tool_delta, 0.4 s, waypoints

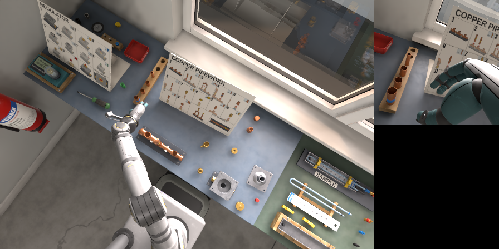R -211 987 264, -27 92 29, 73 0 68, 39, tips 12 13 104, 18 65 106, 3 65 105. Base. Camera 1176, 2 98 19, 100 -2 0

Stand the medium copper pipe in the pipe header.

R532539624503506494501t500500500i500499500m500499500 B500500500
